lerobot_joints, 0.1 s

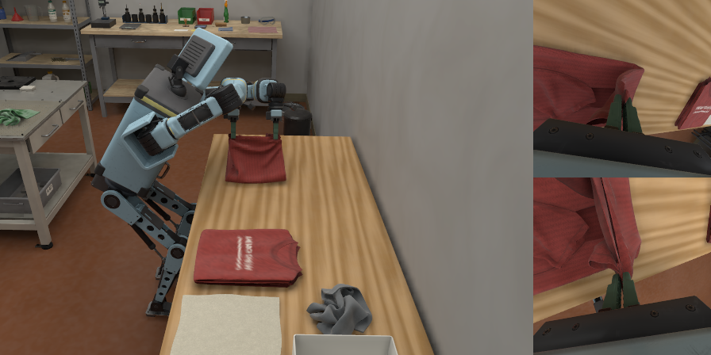R joints 152 -2 -100 100 -60 96 -87, 366 18 181, 1 -34 -94, 4 -94 34, 6. L joints 120 20 -70 84 94 -91 67, 559 26 179, 2 -34 -94, 5 -94 34, 5. Torso joints 343. Base. Camera 532 -1874 1041, 0 87 -49, 100 2 2
{"right_j1.pos": 151.7, "right_j2.pos": -1.6, "right_j3.pos": -100.1, "right_j4.pos": 99.6, "right_j5.pos": -59.7, "right_j6.pos": 95.7, "right_j7.pos": -87.4, "right_grip.pos": 5, "left_j1.pos": 119.8, "left_j2.pos": 20.4, "left_j3.pos": -70.1, "left_j4.pos": 84.3, "left_j5.pos": 94.4, "left_j6.pos": -90.8, "left_j7.pos": 67.2, "left_grip.pos": 4, "t1.pos": 343.5, "forward.pos": 0.0, "left.pos": 0.0, "turn_left.pos": 0.0}

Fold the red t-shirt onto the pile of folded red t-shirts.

{"right_j1.pos": 151.7, "right_j2.pos": -1.7, "right_j3.pos": -100.1, "right_j4.pos": 99.4, "right_j5.pos": -59.7, "right_j6.pos": 95.8, "right_j7.pos": -87.5, "right_grip.pos": 7, "left_j1.pos": 119.7, "left_j2.pos": 20.5, "left_j3.pos": -70.0, "left_j4.pos": 84.3, "left_j5.pos": 94.4, "left_j6.pos": -90.7, "left_j7.pos": 67.1, "left_grip.pos": 0, "t1.pos": 343.5, "forward.pos": -2.1, "left.pos": 33.9, "turn_left.pos": -0.1}
